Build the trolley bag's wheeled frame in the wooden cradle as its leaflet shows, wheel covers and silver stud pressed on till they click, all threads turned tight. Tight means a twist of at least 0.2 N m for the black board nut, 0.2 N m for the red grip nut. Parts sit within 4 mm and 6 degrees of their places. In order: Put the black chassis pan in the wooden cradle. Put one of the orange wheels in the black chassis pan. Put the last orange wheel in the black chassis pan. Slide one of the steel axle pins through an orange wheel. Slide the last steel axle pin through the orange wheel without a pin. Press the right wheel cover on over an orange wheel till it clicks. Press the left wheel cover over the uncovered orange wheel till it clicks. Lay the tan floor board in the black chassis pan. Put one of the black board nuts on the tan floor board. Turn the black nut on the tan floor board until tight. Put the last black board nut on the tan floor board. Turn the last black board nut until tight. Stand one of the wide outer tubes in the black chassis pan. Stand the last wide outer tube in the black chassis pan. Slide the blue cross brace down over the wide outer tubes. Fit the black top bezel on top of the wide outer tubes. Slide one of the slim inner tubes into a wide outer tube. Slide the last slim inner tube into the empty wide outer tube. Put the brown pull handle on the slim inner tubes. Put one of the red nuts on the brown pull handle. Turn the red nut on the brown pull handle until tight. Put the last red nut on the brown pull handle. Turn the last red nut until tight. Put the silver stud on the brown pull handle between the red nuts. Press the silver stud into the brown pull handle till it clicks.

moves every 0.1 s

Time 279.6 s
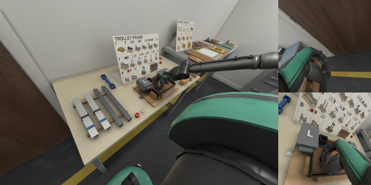C544 R547595364500600500473500596018t515531624i524565625m506564624r490541557l478541552e605501288 L359568200500600500593500462031t515476625i524430625m506430625r490460566l479461560e426557127 E458534

R499500500500547500500t502508498l500501499
R499500501501556500500r499501499
R499500502501559500500t501507498i499496499m500498499
R500500501500560500500t500503500i500499500m500499500r500501500
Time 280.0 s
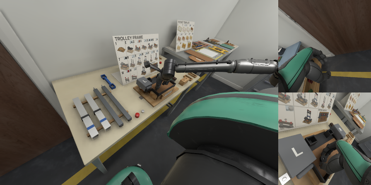C544 R546595364499600501548499588019t515531624i524565625m506564625r490542556l478542551e605514298 L359568200500600500593500462031t515476625i524430625m506430625r490460566l479461560e426557127 E458534

R500500500500556499500t501500500i500501500m500501500r501500500
R500500499499519499500t501499500i500502500m500501500
R500501499499475499500i500503500m500502500
R501500498499448499500t501498500i500503500m500502500
